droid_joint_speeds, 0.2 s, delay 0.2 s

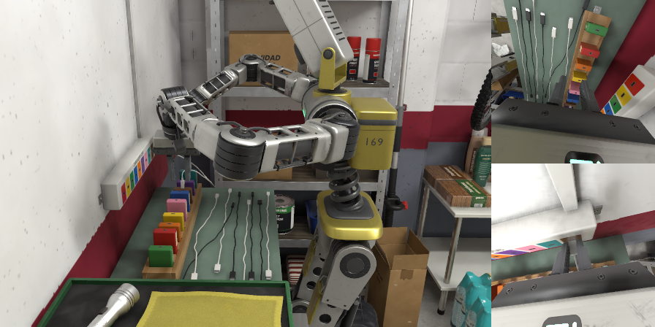R joints 107 40 -115 101 62 -56 -108, 578 -168 226, 63 3 -77, 4 -100 0, 15. L joints 97 48 -85 105 102 -90 -29, 430 165 269, 2 -17 -99, 100 5 1, 27. Torso joints 465. Base. Camera 195 1208 703, 6 -93 -35, -100 -6 0

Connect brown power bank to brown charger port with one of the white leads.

[0.06, 0.04, 0.01, 0.11, 0.09, -0.09, -0.02, 1.00, 0.01, 0.01, 0.00, 0.03, 0.00, 0.00, 0.02, 0.75, 0.000, 0.000, 0.000, 0.00]
